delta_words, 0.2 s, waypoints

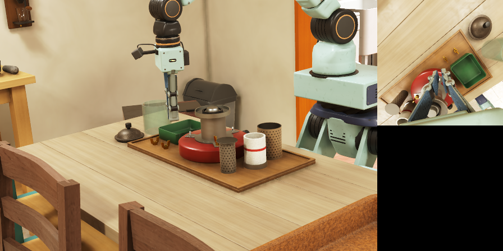R -71 430 1557, -1 100 2, -23 -2 97, 11. Base. Camera 547, -2 29 96, 100 7 0

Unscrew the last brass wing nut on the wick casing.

R right 29 up 34 near 26 tipaway 1 cw 16 B500500500
